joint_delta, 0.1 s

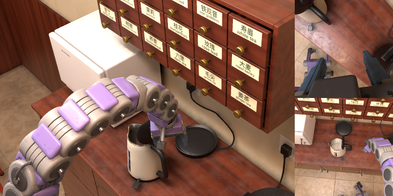R joints 26 8 11 23 -19 16 -39, 484 -293 366, 22 -5 -97, 22 -97 10, 77. Torso joints 236. Base. Camera -553 -560 1498, 72 23 -66, 22 -97 -9

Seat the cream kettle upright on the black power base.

R515494475546474415485492
